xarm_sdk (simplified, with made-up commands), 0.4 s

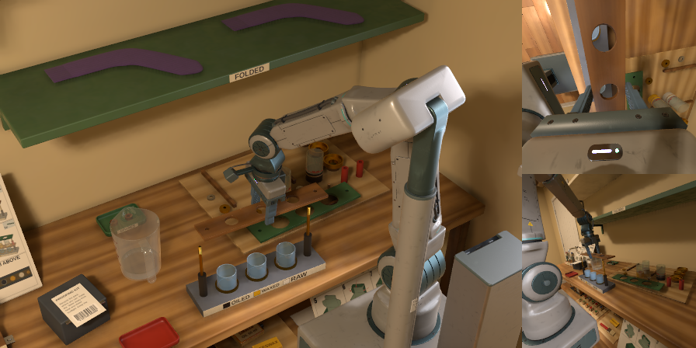R 398 165 199, 14 0 -99, 99 -5 14, 58. Base. Camera -764 872 1328, 68 -41 -60, -53 -85 -1
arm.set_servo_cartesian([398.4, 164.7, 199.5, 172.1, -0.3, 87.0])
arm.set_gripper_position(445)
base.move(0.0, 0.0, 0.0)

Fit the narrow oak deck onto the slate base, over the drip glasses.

arm.set_servo_cartesian([376.4, 196.0, 192.8, 172.3, -0.4, 87.0])
arm.set_gripper_position(375)
